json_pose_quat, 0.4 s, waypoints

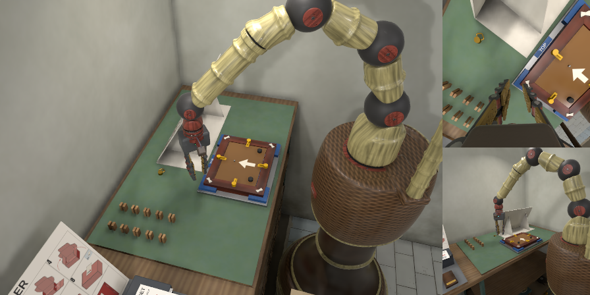R 621 -17 106, -1 0 -100, -95 -32 1, 30. Base. Camera 576 845 1035, -3 -72 -69, -100 7 -3
{"arm": {"position": [0.621, -0.017, 0.106], "rotation": [0.004, 0.813, -0.582, -0.004], "gripper": 0.030}, "base": [0.000, 0.000, 0.000]}

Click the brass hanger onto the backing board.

{"arm": {"position": [0.719, -0.045, 0.098], "rotation": [0.004, 0.695, -0.719, 0.001]}}
